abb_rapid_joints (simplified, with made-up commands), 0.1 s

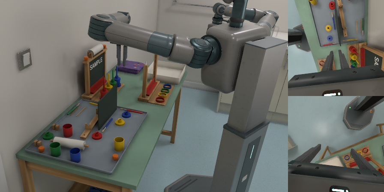R joints 104 75 -90 131 -79 97 -123, 423 -384 1110, 1 0 -100, 0 100 0, 128. L joints 107 49 -105 109 100 -84 0, 573 271 1082, 1 -1 -100, 85 53 0, 22. Torso joints 770. Base. Camera -665 1206 1671, 66 -60 -46, -65 -76 6
T_ROB_R: MoveAbsJ [103.8,75.0,-90.2,131.1,-79.0,97.3,-123.1], v10, fine, tool0;
T_ROB_R: g_MoveTo 128.0;
T_ROB_L: MoveAbsJ [107.3,49.1,-105.0,109.4,99.8,-84.0,0.2], v10, fine, tool0;
T_ROB_L: g_MoveTo 22.2;
Set_torso [770.3];
Set_base [0.0,0.0,0.0];

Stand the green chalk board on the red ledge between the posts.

T_ROB_R: MoveAbsJ [103.8,74.9,-90.2,131.1,-79.1,97.4,-123.1], v10, fine, tool0;
T_ROB_L: MoveAbsJ [104.1,57.9,-106.7,111.8,95.1,-82.7,-5.6], v400, fine, tool0;
Set_base [0.0,-0.1,0.0];
